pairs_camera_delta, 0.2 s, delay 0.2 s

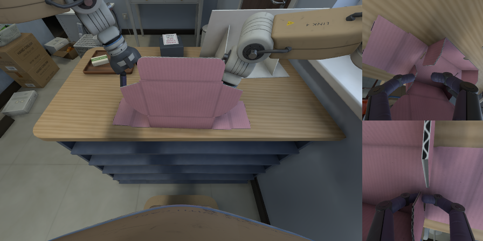R 104 -19 561, -20 57 80, 98 11 17, 0, tips 0 -11 131, 0 6 128. L -127 -111 513, 32 58 75, 78 -61 14, 30, tips 0 24 130, 0 -23 131. Base. Head 0 54. Camera 1311, 0 -58 -82

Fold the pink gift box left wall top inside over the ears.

R: position x=+0 y=+2 z=+2 rotation rx=+0.0 ry=+0.0 rz=+0.3 grip=+1 thumb thumb_x=+0 thumb_y=+16 thumb_z=-13 index index_x=+0 index_y=-16 index_z=-7 | L: position x=-9 y=+8 z=-2 rotation rx=-7.1 ry=-5.6 rz=-13.5 grip=+1 thumb thumb_x=+0 thumb_y=+1 thumb_z=+0 index index_x=+0 index_y=-1 index_z=-1 | base forward=+0 left=+0 turn_left=+0.0
